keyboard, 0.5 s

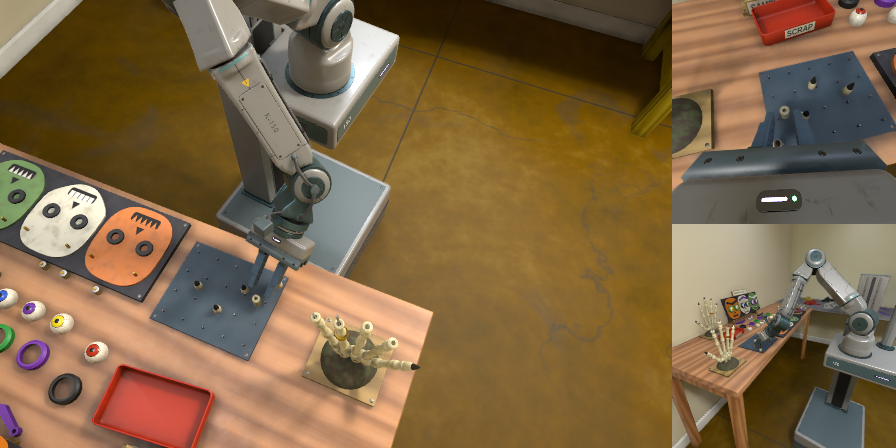R -111 823 312, -37 71 -60, -85 0 53, 27. Base. Camera 871, 3 88 48, 100 -3 0

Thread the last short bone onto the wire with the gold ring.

> a9 f16 s15
